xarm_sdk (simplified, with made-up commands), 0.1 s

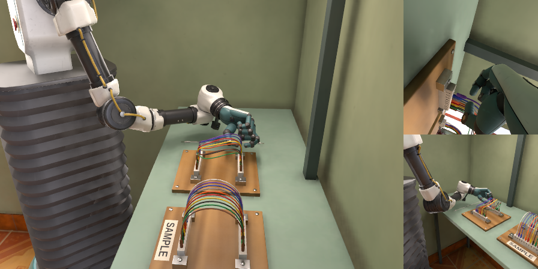R 346 -515 59, -60 -71 -36, 76 -64 0, 4, tips 17 33 106, 18 61 108, 7 44 73, -10 41 63, -21 39 59. Base. Camera -227 -1154 513, 51 74 -44, 82 -57 -1
arm.set_servo_cartesian([346.4, -515.1, 58.8, -179.9, 69.1, 50.0])
arm.set_gripper_position(37)
arm.move_thumb(17.4, 33.3, 106.0)
arm.move_index(18.5, 61.0, 107.7)
arm.move_middle(6.6, 43.8, 73.5)
arm.move_ring(-9.8, 41.1, 63.4)
arm.move_little(-21.3, 39.4, 58.9)
base.move(0.0, 0.0, 0.0)

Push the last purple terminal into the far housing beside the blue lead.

arm.set_servo_cartesian([346.4, -515.1, 59.0, -180.0, 69.1, 49.9])
arm.set_gripper_position(0)
arm.move_thumb(17.4, 37.2, 106.0)
arm.move_index(18.5, 56.0, 107.7)
arm.move_middle(6.6, 43.9, 74.1)
arm.move_ring(-9.8, 40.6, 65.3)
arm.move_little(-21.3, 39.5, 59.2)
